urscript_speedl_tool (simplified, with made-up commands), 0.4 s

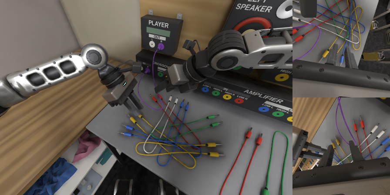R 62 285 289, -49 82 30, 84 34 42, 42. L -29 328 230, 50 83 -24, -35 -6 -94, 20. Base. Head 0 49. Camera 1244, 0 75 66, 100 0 0

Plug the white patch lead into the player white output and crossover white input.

right: speedl(in_tool([-0.195, -0.049, 0.059, 0.05, -0.30, -1.21]), a=5)
right: rq_move(158)
left: speedl(in_tool([0.033, 0.165, 0.158, -0.12, 0.05, 0.41]), a=5)
left: rq_move(209)
set_base([0.000, 0.000, 0.000])
set_head([0.00, 0.00])
